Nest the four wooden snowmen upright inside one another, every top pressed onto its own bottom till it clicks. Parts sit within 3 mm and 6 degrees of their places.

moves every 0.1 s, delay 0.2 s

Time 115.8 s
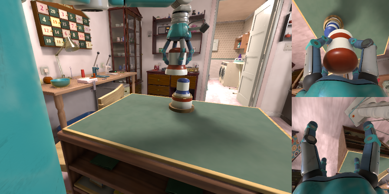C517 R587492218500600500442500581126t500427623i572500623m500572623r428500623e603451149 L530505380500600499509499400056t500534623i534500623m500465623r465500623e464460352 E554517

L504507503
L499501500501500499500
hold
hold
L499509499
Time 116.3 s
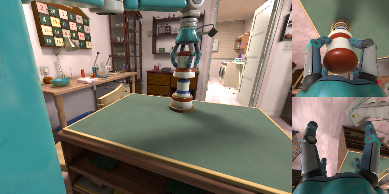C517 R587492218500600500442500581126t500427623i572500623m500572623r428500623e603451149 L535508382500600500510500400056t500534623i534500623m500465623r465500623e469461351 E554517

L499520498
L498530498
L498533499
L499529499
L500521499
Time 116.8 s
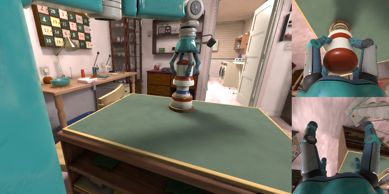C517 R587492218500600500442500581126t500427623i572500623m500572623r428500623e603451149 L534521381500600500510500400056t500534623i534500623m500465623r465500623e468467352 E554517

L499511499
L499503499
hold
hold
L499499499
L499500499
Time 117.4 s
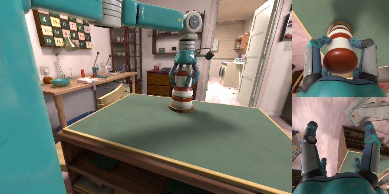C517 R587492218500600500442500581126t500427623i572500623m500572623r428500623e603451149 L535526381500600500510500400056t500534623i534500623m500465623r465500623e468469353 E554517

L499502500
L499504500
L499508499e501500500
L499511499
L499512499
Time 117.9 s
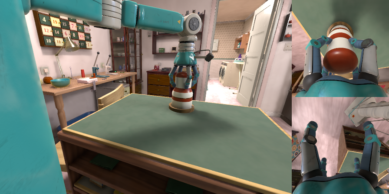C517 R587492218500600500442500581126t500427623i572500623m500572623r428500623e603451149 L535529381500600500510500400056t500534623i534500623m500465623r465500622e468470353 E554517

L499515499
L499516499
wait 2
L499508499
L499501499
L499497499
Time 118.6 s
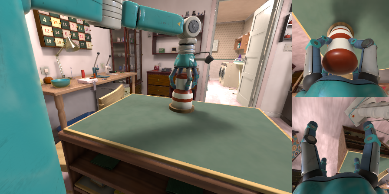C517 R587492218500600500442500581126t500427623i572500623m500572623r428500623e603451149 L535529382501600500510500400056t500534622i534500623m500465623r465500622e468470353 E554517

L499493499
L499492499
hold
hold
L499498500
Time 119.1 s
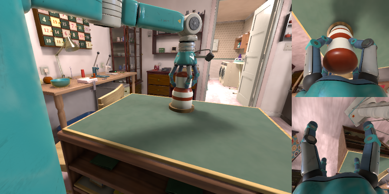C517 R587492218500600500442500581126t500427623i572500623m500572623r428500623e603451149 L535527381500600500510500400056t500534622i534500623m500465623r465500622e468469353 E554517

hold
L499500499
L499503499t500478492i468500487m500532487r531500488
L499503499t500492498i488500497m500512497r512500497
Lt500501500i501500500m500499500r499500500
L499499499t500502500i502500500m500498500r498500500
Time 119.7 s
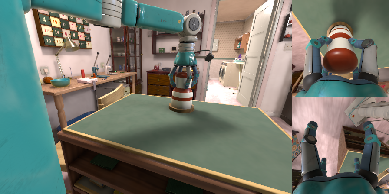C517 R587492218500600500442500581126t500427623i572500623m500572623r428500623e603451149 L535528381500600500510500400056t500534622i534500623m500465623r465500622e468469353 E554517

Lt500503500i503500500m500497500r498500500
Lt500503500i503500500m500497500r497500500
Lt500512500i513500500m500488500r488500500
Lt500513500i513500500m500487500r487500500
Lt500502500i502500500m500499500r499500500
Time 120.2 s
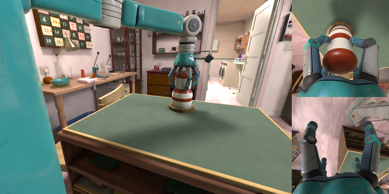C517 R587492218500600500442500581126t500427623i572500623m500572623r428500623e603451149 L535529381500600500510500400074t500544623i543500623m500456623r456500623e468470353 E554517

L500493500t500504500i505500500m500496500r495500500
L500485500t500505500i506500500m500495500r494500500
L500472499i507500500
L499459499r496500500
L499452500
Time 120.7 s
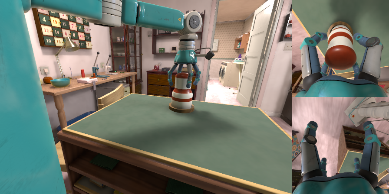C517 R587492218500600500442500581126t500427623i572500623m500572623r428500623e603451149 L535523381500600500510500400089t500552623i552500623m500449623r448500623e468467352 E554517

L499451500
L500460499
L500472499
L499484500
L499493500
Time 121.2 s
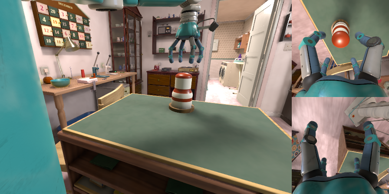C517 R587492218500600500442500581126t500427623i572500623m500572623r428500623e603451149 L535500381500600500510500400092t500553623i553500623m500447623r447500623e469458350 E554517

hold
hold
hold
hold
hold
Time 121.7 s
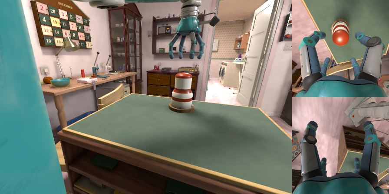C517 R587492218500600500442500581126t500427623i572500623m500572623r428500623e603451149 L535500381500600500510500400092t500553623i553500623m500447623r447500623e470458350 E554517

hold
hold
hold
hold
hold
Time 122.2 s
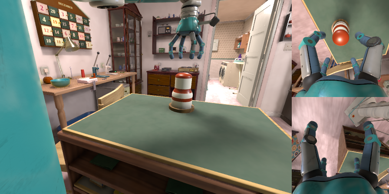C517 R587492218500600500442500581126t500427623i572500623m500572623r428500623e603451149 L535500381500600500510500400092t500553623i553500623m500447623r447500623e470458350 E554517

done
